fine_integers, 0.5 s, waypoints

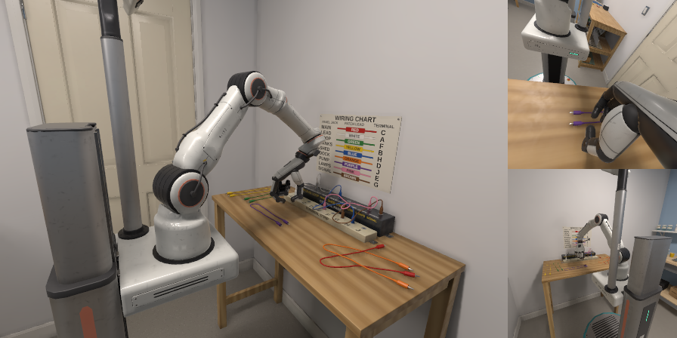R 534 131 84, 2 -21 -98, -85 50 -13, 8, tips 25 46 155, 25 87 157, 9 62 106, -14 57 94, -31 55 85. Base. Camera -81 -642 472, 48 84 -24, 87 -50 1
53399,13120,8382,14931,-26513,2971,768,2466,4557,15504,2526,8732,15692,876,6177,10555,-1420,5729,9405,-3061,5509,8496,0,0,0

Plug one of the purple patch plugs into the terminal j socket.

48068,15635,3867,16760,-22069,6013,793,2392,4534,15513,2517,8726,15682,868,6183,10571,-1423,5734,9342,-3033,5509,8508,-2,9,0
